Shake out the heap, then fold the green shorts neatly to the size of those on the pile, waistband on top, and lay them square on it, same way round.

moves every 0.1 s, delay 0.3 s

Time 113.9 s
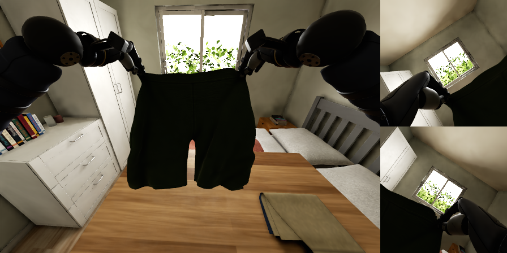C529 R543517358487574566497433574000t516540626i522552626m508552626r488547621l472549609e613540286 L459517364520574564488567427000t514456624i522449626m503451625r487453622l472451609e386542290 E503529

R503410550518500501500e474474518 L504411550518500497500e531473527
R503433537514500501500e480479512 L502433537514500498500
R501483507504500500500 L500483507504500500500
R498546471491500500500 L498546471491500502500
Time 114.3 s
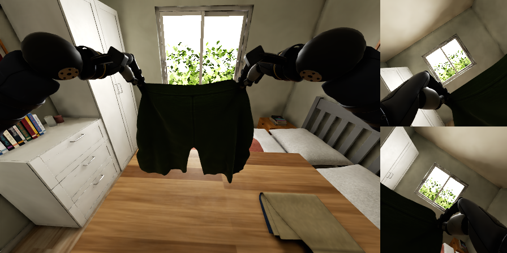C529 R543513360488572568497431572000t516541626i522552626m508552626r488547621l472549609e616542285 L459513365521572566489569428000t514456624i521449626m503451625r487453622l472451609e383545288 E503529

R496587448482500500500e528527482 L496587448483499503500
R497567461486500499500 L497567461487499502500
R500524486 L499525486494500501500
R501505500
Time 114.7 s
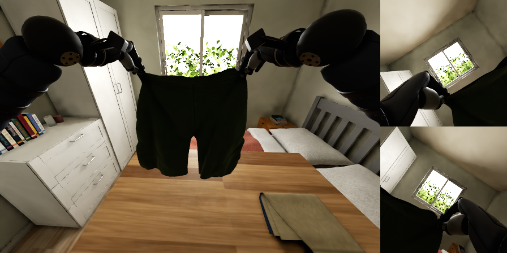C529 R543517358487574566497433574000t516541626i522552626m508552626r488547621l472549609e613539286 L459517363521574564488567427000t514456624i522449626m503451625r487453622l472451609e386542290 E503529

L501501502
R500500500
hold
hold
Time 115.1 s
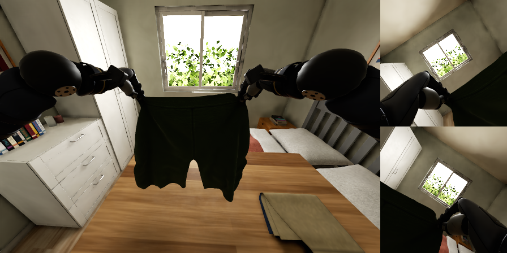C529 R543529352488579560497439579000t516541626i522552626m508552626r488547621l472549609e618545282 L458529357519579558488561421000t514456624i522449626m503451625r487453622l472451609e380547284 E503529

hold
hold
L500499500
hold
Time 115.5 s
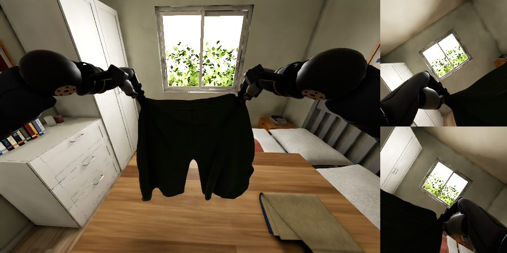C529 R543529352488579560496439579000t516541626i522552626m508552626r488547621l472549609e618545283 L458529357519579558488561421000t514456624i522449626m503451625r487453622l472451609e380547285 E503529

hold
Lt506462477
hold
hold
